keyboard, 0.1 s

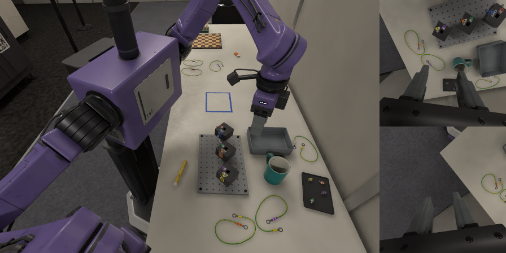R -117 444 50, 3 100 4, 54 -5 84, 37. L 179 402 375, 0 100 -6, 49 5 87, 50. Base. Camera 756, -2 73 68, 100 3 0

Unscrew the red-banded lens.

R> d8 f5 w20 i5 e5 l1 x16 L> a5 f8 w9 k5 e3 x28
